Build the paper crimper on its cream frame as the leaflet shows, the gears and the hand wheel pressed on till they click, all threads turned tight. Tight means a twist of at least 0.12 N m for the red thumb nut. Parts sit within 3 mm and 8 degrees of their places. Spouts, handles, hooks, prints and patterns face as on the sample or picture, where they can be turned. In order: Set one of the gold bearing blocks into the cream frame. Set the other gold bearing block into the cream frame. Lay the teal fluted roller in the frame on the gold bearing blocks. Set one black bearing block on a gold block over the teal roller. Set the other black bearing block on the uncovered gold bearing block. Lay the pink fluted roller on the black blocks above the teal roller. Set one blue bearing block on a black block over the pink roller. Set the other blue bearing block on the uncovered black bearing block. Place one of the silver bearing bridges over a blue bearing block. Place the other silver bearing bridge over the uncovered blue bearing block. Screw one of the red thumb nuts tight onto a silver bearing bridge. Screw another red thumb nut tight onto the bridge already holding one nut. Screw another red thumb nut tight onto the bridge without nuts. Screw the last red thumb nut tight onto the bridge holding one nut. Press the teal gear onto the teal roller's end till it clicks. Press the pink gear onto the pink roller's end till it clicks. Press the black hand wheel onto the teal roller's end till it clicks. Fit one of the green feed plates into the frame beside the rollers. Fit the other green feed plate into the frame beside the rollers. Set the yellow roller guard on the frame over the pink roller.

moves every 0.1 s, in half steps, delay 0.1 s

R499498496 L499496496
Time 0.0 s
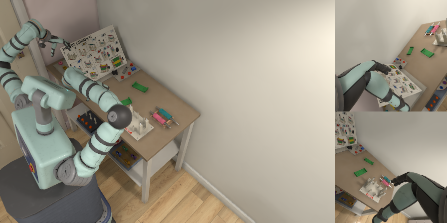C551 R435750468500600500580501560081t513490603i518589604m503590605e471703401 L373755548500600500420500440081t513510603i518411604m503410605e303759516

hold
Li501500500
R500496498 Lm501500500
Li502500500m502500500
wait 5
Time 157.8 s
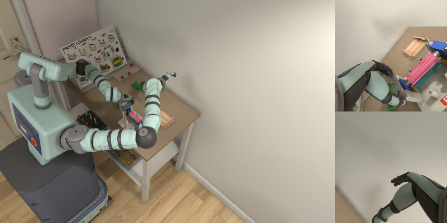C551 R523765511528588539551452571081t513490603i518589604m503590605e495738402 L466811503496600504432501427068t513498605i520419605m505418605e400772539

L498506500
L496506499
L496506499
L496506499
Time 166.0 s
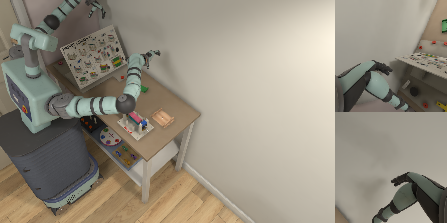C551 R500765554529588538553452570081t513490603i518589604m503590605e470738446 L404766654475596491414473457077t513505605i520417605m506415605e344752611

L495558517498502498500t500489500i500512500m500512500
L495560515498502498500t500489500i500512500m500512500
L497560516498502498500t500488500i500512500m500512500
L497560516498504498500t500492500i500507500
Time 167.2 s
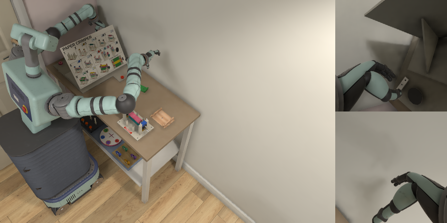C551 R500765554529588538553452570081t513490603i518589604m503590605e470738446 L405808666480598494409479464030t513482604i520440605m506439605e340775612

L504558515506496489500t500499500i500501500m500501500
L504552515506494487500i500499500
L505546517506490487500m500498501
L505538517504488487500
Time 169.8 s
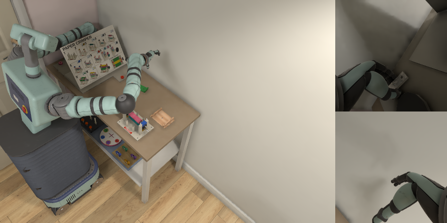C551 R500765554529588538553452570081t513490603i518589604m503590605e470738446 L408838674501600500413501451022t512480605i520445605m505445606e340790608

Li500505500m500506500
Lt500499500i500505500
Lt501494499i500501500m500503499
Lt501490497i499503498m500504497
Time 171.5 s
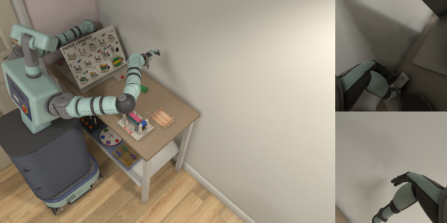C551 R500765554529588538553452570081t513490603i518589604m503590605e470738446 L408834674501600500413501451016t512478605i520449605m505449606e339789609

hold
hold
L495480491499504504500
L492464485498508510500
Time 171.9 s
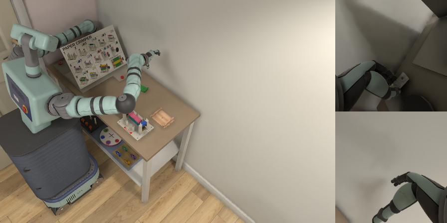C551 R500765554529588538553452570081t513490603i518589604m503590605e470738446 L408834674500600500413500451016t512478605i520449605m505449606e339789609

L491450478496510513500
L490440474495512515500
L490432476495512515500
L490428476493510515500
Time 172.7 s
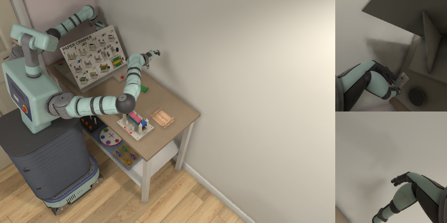C551 R500765554529588538553452570081t513490603i518589604m503590605e470738446 L405807666481598494409480463016t512478605i520449605m505449606e340777612

L495424481495496505500
L495424479497496506500
L495424479497496504500
L496424477500496502500
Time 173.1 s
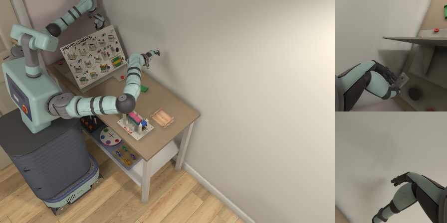C551 R500765554529588538553452570081t513490603i518589604m503590605e470738446 L404790662477597490411475461016t512478605i520449605m505449606e342768612

L498424477502496502500
L498426477e511452496
L498430475500496502500t500489497
L498434477502496502500
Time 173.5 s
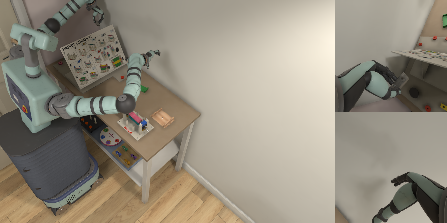C551 R500765554529588538553452570081t513490603i518589604m503590605e470738446 L404774657476596490413474459016t512478605i520449605m505449606e343759612

L499440480502498500500
L499450484502498500500
L498472489
L497490493
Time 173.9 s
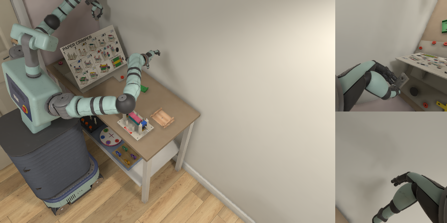C551 R500765554529588538553452570081t513490603i518589604m503590605e470738446 L404762654475596491414474456016t512478605i520449605m505449606e345751611

hold
hold
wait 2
B500493495
B501482487
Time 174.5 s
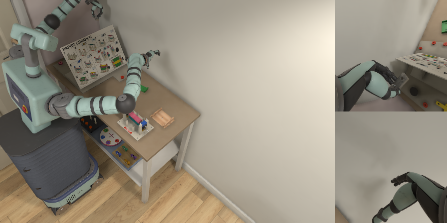C551 R500765554529588538553452570081t513490603i518589604m503590605e471738445 L405763654475596491414473457016t512478605i520449605m505449606e347751610

B501469478
B501458470
B501449464
B501442459
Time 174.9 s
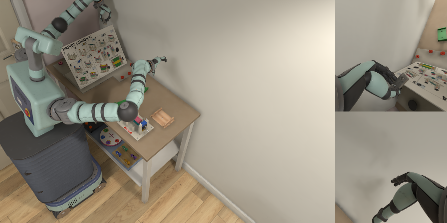C551 R513765536531588536557452567081t513490603i518589604m503590605e476738429 L423763641475596492411473462016t512478605i520449605m505449606e363751601

B501439457
B501439456
B500441458
B500446461
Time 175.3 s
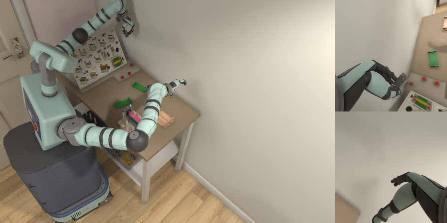C551 R537765493536588532566452558081t513490603i518589604m503590605e486738393 L463762609473596496407473474016t512478605i520449605m505449606e396751579

B501453467
B501464474
B501476482
B500488491
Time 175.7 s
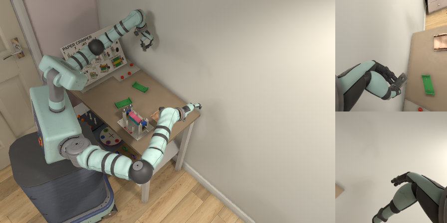C551 R552765456538588528571452551081t513490603i518589604m503590605e491738363 L490762580473596499405473484016t512478605i520449605m505449606e420751558

hold
hold
hold
hold
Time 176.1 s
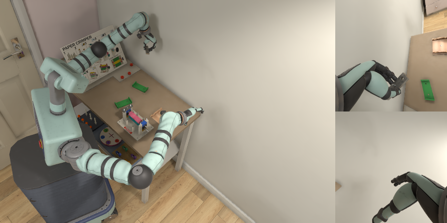C551 R553764453539588527572452550081t513490603i518589604m503590605e491738359 L492763577473596499405473485016t512478605i520449605m505449606e423751554

hold
hold
hold
hold
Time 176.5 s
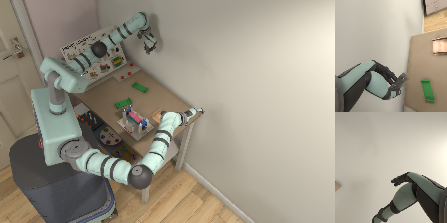C551 R553765452539588527572452550081t513490603i518589604m503590605e491738359 L493762576473596499405473485016t512478605i520449605m505449606e423751554

hold
L492508474500506498500
L489522445501512496500
L486532427499516496500
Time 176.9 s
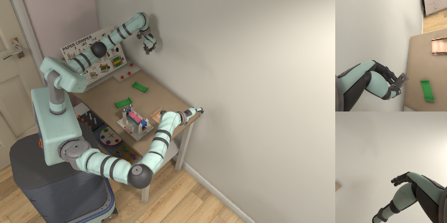C551 R553765453539588527572452550081t513490603i518589604m503590605e491738359 L492764575474597500404474487016t512478605i520449605m505449606e422753555

L488536415499520494500
L491536407497524493500
L494536406497524493500
L496536406497526493500
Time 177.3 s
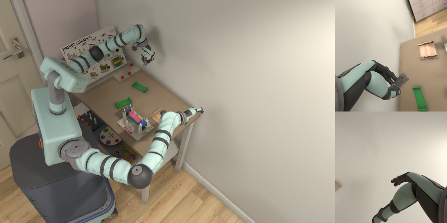C551 R553765453539588527572452550081t513490603i518589604m503590605e491738359 L491772557478598504402478502016t512478605i520449605m505449606e417764560

L498534406495528493500e510548488
L500532405495528491500e517550481
L500530407495528491500e518546479
L500530407495528493500e520544475
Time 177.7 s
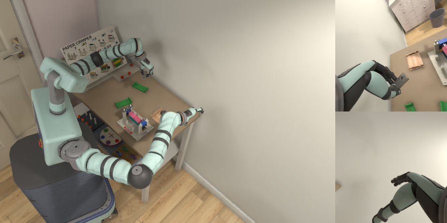C551 R553765453539588527572452550081t513490603i518589604m503590605e491738359 L491781534486599506404485525016t512478605i520449605m505449606e419777557

L499530409495528493500e523544471
L500530407495528493500e524544467
L500528407493528493500e524544464
L498528406493528495500e523544459
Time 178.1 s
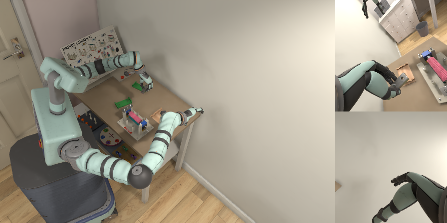C551 R553765453539588527572452550081t513490603i518589604m503590605e491738359 L492789513493600505411491545016t512478605i520449605m505449606e423786550

L496530406495526495500e524542455
L496530406495524493500e522540453
L495530408495522495500e520540451
L494528416495520495500e516538452
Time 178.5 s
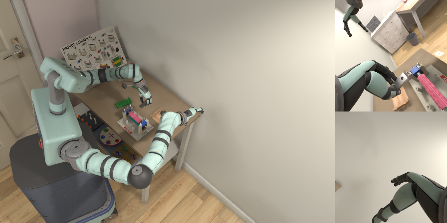C551 R553765452539588527572452550081t513490603i518589604m503590605e491738359 L492796492498600503421497562016t512478605i520449605m505449606e428794540

L492530430494516497500e509536459
L493538460e497538471
L494540489
L496526499
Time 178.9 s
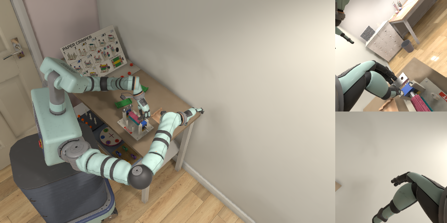C551 R553765452539588527572452550081t513490603i518589604m503590605e491738359 L491805479500600500427500569016t512478605i520449605m505449606e428802534

hold
hold
hold
hold
hold
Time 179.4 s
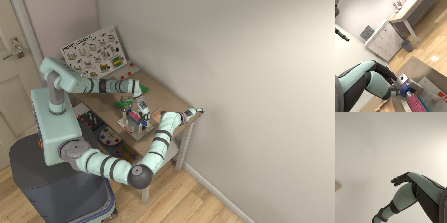C551 R553765452539588527572452550081t513490603i518589604m503590605e491738359 L491807479500600500427500569016t512478605i520449605m505449606e428803534

L497496506m500506497
hold
L498496502
hold
hold
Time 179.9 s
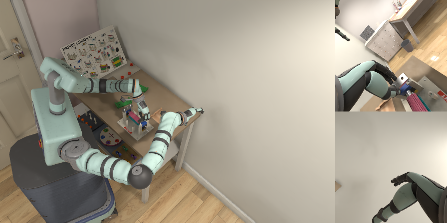C551 R553765452539588527572452550081t513490603i518589604m503590605e491738359 L491807480500600500427500569016t512478605i520449605m505449606e428803534

L498496500500502498500
L498498500498502498500
L498500498496502497500
L500500498496502497500
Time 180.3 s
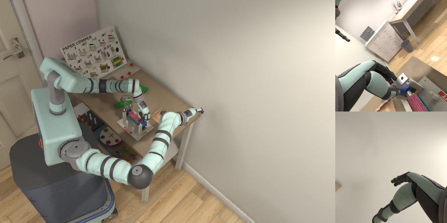C551 R553765452539588527572452550081t513490603i518589604m503590605e491738359 L491807479501600499428501569016t512478605i520449605m505449606e427804534

L500500498496502497500
L498502500
L496504499
L496506499
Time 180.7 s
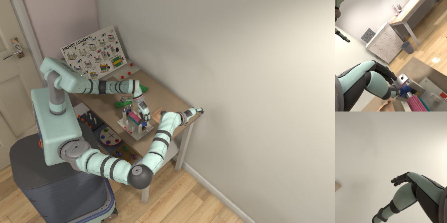C551 R553765452539588527572452550081t513490603i518589604m503590605e491738359 L492809479502600497429503570016t512478605i520449605m505449606e426806533

L498506500
L498506502
L498506502
L496506499
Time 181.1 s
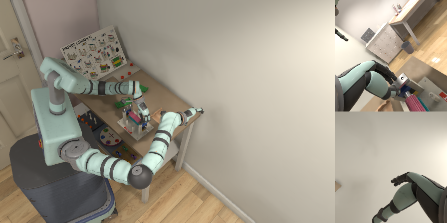C551 R553765452539588527572452550081t513490603i518589604m503590605e491738359 L492811479502600497429503570016t512478605i520449605m505449606e426807533

L496506499
L498506502
L498506502
L498506500
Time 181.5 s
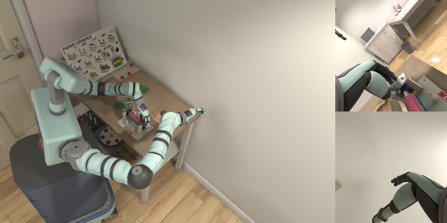C551 R553765452539588527572452550081t513490603i518589604m503590605e491738359 L492813479502600497429503570016t512478605i520449605m505449606e425808532

L496506499
hold
hold
L498496502
hold
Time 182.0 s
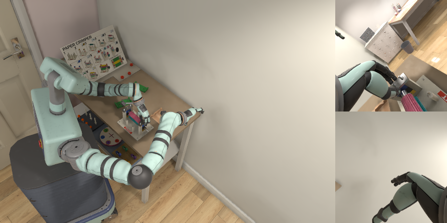C551 R553765452539588527572452550081t513490603i518589604m503590605e491738359 L492814479502600497429503570016t512478605i520449605m505449606e424809532

Lt501492498i500504499m500505498
Lt500497500i500501500m500502500
Lt500501500i500499500m500499500
Lt500501500i500498500m500499500
Lt500502500i500498500m500498500
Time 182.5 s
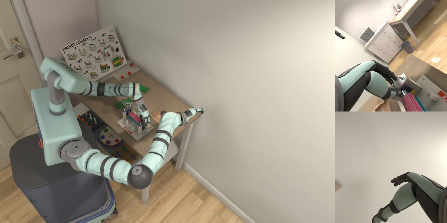C551 R553765452539588527572452550081t513490603i518589604m503590605e491738359 L492814479502600497429503570019t512480605i520448606m505448606e424809532

Lt500502500i500497500m500497500
Lt500505500i500493500m500493500
Lt501503499m500493499
Lt501500499
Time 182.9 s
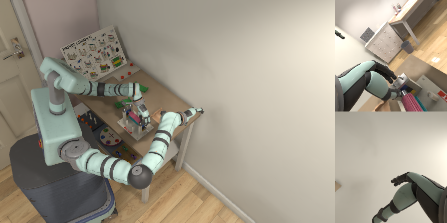C551 R553765452539588527572452550081t513490603i518589604m503590605e491738359 L492814479502600497429503570026t512482605i520444606m506444606e424809532

Lt501498500
hold
hold
L497476508500496500500t500501500i500498500m500498500
L497458520500492500500e508480512
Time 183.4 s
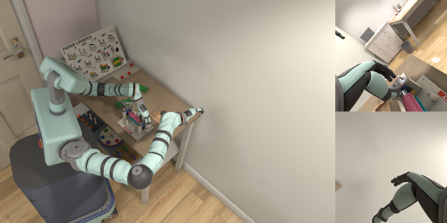C551 R553765452539588527572452550081t513490603i518589604m503590605e491738359 L492814479502600497429503570029t513481605i520441606m506440605e424809532

L492468545500482500500m500499500
L490484573500472500500
L488494585500468500500
L486498585500466500500e461504536
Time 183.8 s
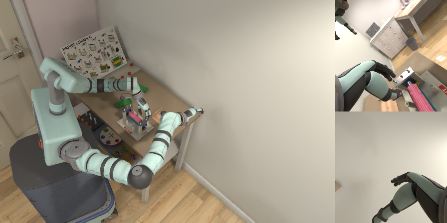C551 R553765452539588527572452550081t513490603i518589604m503590605e491738359 L491808491502600497418503557032t512483605i520439606m506439605e420806541

L486500581502466500500e462506530
L485500577502466500500e465504529
L486500573500464500500
L486502571500464500500
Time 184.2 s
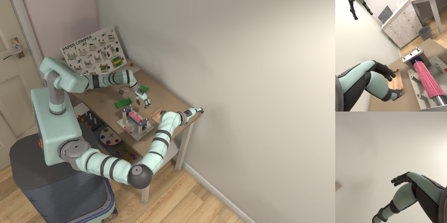C551 R553765452539588527572452550081t513490603i518589604m503590605e491738359 L488809509503600498406503534032t512483605i520439606m506439605e411807548

L486502569502464500500
L485502566502464500500
L485502564502464500500e473500514
L487502565500464500500e476502510
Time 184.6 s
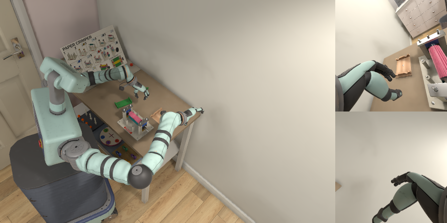C551 R553765453539588527572452550081t513490603i518589604m503590605e491738359 L485810522503600499401503510032t512483605i520439606m506439605e405806552

L487502563500464500500e478500512
L485504562502464502500e480498513
L485502562502464500500e482496511
L486500560500464500500e484496510
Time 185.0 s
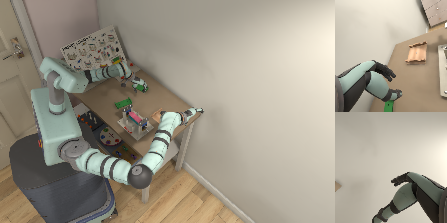C551 R553765453539588527572452550081t513490603i518589604m503590605e491738359 L483811537502600500402502482032t512483605i520439606m506439605e399806555

L486502560500464500500e487496508
L486502560502466500500e488496508
L486502560502464500500e491496507
L484502560500464500500
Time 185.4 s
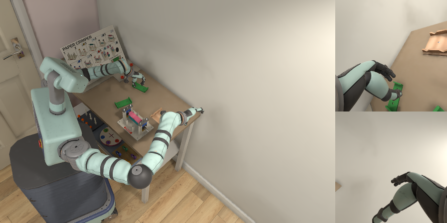C551 R553765453539588527572452550081t513490603i518589604m503590605e491738359 L480812551502600501410502456032t512483605i520439606m506439605e395805557

L484500558500464500500
L486500560502464502500
L486500560502464502500
L484502558500464500500
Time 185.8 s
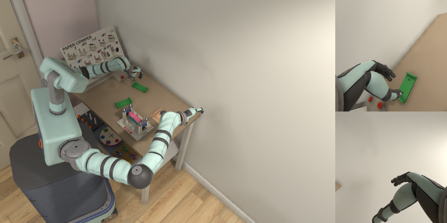C551 R553765453539588527572452550081t513490603i518589604m503590605e491738359 L477813565501600501426502432032t512483605i520439606m506439605e393804559

L484502560500464500500
L485500562500464500500
L485500564502464500500
L483500564502466500500
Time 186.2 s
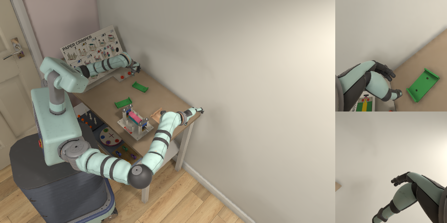C551 R553765453539588527572452550081t513490603i518589604m503590605e491738359 L474814579500600500448501415032t512483605i520439606m506439605e393802560

L483500564502466500500
L483500566500464500500
L482500568500464500500
L482500568502466500500
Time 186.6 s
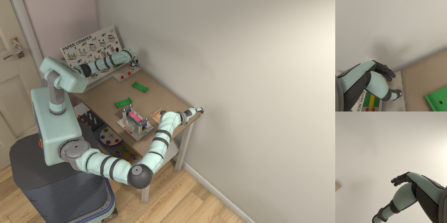C551 R553765453539588527572452550081t513490603i518589604m503590605e491738359 L470815594500600500473500404032t512483605i520439606m506439605e395800561

L482502570502466500500
L481502574500464500500
L481506578500466500500
L481512576502468500500
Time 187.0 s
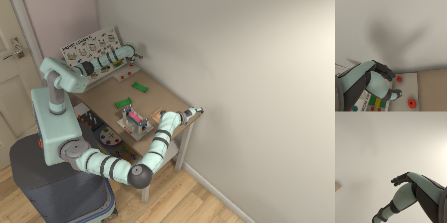C551 R553765453539588527572452550081t513490603i518589604m503590605e491738359 L466816613499600499504499400032t512483605i520439606m506439605e401793562

L484526560502470498500
L487538540502476498500
L492546521502488500500
L497546504
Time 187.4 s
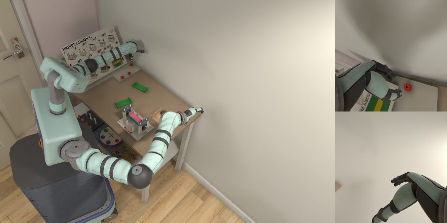C551 R553765453539588527572452550081t513490603i518589604m503590605e491738359 L463822624499600499523499403032t512483605i520439606m506439605e405789561

L498526498502500498500
hold
hold
hold
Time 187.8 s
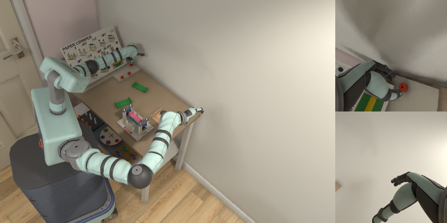C551 R553765453539588527572452550081t513490603i518589604m503590605e491738359 L463829625500600500524500403032t512483605i520439606m506439605e406791560

hold
hold
L499496494
hold
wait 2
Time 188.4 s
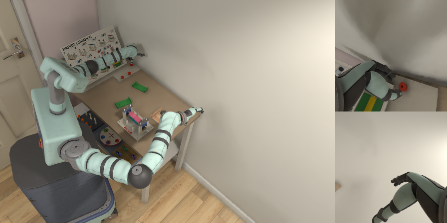C551 R553765453539588527572452550081t513490603i518589604m503590605e491738359 L463829625499600500524500403032t512483605i520439606m506439605e405792560

L498508498500498500500
L498520498
L498526500
L498526498
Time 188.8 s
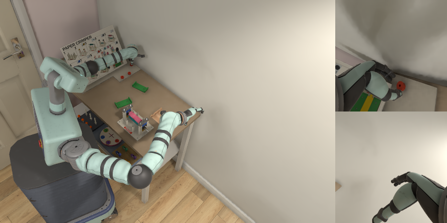C551 R553765453539588527572452550081t513490603i518589604m503590605e491738359 L463834625499600500525500403032t512483605i520439606m506439605e406792559

L496522497
L496516497
L498506498
L498500498
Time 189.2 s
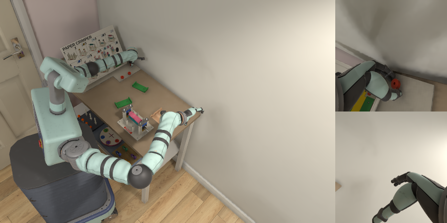C551 R553765453539588527572452550081t513490603i518589604m503590605e491738359 L463838625499600500525500403032t512483605i520439606m506439605e407793559

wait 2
Lt500496500i500504500m500503500
Lt500494500i500506500m500505500
Li500506500m500505500
Lt500495500i500506500m500505500
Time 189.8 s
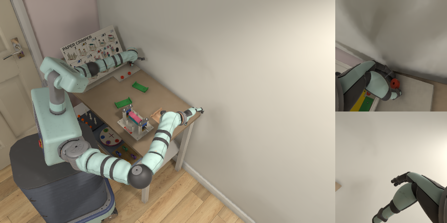C551 R553765453539588527572452550081t513490603i518589604m503590605e491738359 L463838625499600500525500403026t512480605i520442606m506441605e407793559

Lt500496500i500506500m500505500
Lt500498500m500505500
Lt500501500i500501499m500505500
Lt501496499i499504499m500501499
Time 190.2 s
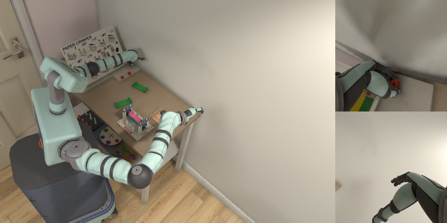C551 R553765453539588527572452550081t513490603i518589604m503590605e491738359 L463838625499600500525500403018t512477605i521447606m506447606e407793559

Lt501491498i499505499m500501499
Lt501488497m500502498
Li499506499
Lt501491498i499506498
